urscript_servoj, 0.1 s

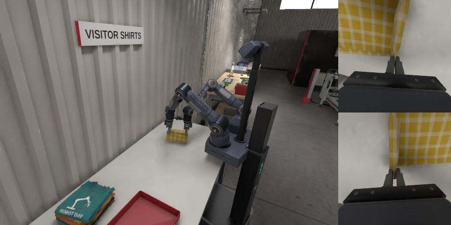R joints -25 68 25 89 -52 53 43, 391 126 95, 0 0 -100, 60 -80 0, 9. L joints 6 49 6 92 -36 45 -118, 514 211 94, 0 0 -100, -60 80 0, 3. Torso joints 588. Base. Camera -443 1265 889, 62 -68 -39, -72 -69 4
servoj([-0.4425, 1.1802, 0.4348, 1.5559, -0.8989, 0.9285, 0.7534]) # right
rq_move(235) # right
servoj([0.1062, 0.8499, 0.1059, 1.6052, -0.6326, 0.7814, -2.0588]) # left
rq_move(248) # left
set_torso([0.588])
set_base([0.000, 0.000, 0.0000])

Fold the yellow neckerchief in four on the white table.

servoj([-0.4185, 1.1439, 0.4450, 1.5627, -0.8828, 0.9528, 0.7193]) # right
rq_move(242) # right
servoj([0.0843, 0.8508, 0.1175, 1.5743, -0.6202, 0.8191, -2.0528]) # left
rq_move(249) # left
set_base([0.000, 0.000, 0.0004])
